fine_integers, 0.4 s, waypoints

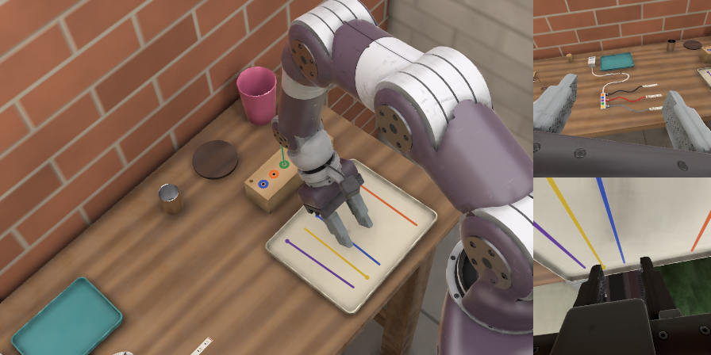R 198 -439 56, -37 38 -85, -72 -69 0, 40. L 336 44 300, 62 -73 -29, -78 -56 -27, 94. Camera 276 134 1098, 5 -55 -83, -100 3 -8
19814,-43884,5599,-25999,11147,7532,4039,33572,4370,30021,19191,-12368,16190,9400

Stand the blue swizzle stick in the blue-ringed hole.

19834,-43923,4433,-26026,11148,7467,1439,33530,4407,30050,19186,-12369,16199,9400
